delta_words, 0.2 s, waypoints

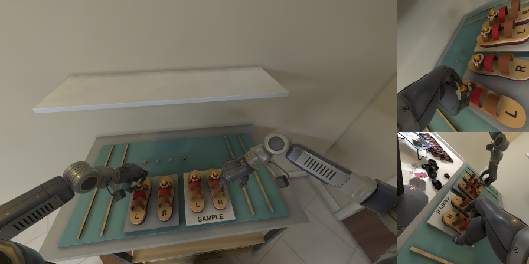R 119 531 278, 0 100 0, -99 0 -12, 43, tips 15 7 125, 15 87 125, 7 43 74, -10 40 66, -22 39 59. L -239 582 310, 0 100 -1, -55 -1 -84, 4, tips 17 -33 107, 18 -61 108, 6 -43 73, -10 -40 65, -21 -39 59. Base. Camera 669, 0 68 73, 100 0 0

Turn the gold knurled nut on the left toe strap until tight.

R right 0 close 1t500499500m500500500r500500500l500500500 L down 1 away 1 cw 17 close 4t501495497i501507497m500500497r500500497l500500497 B500500500
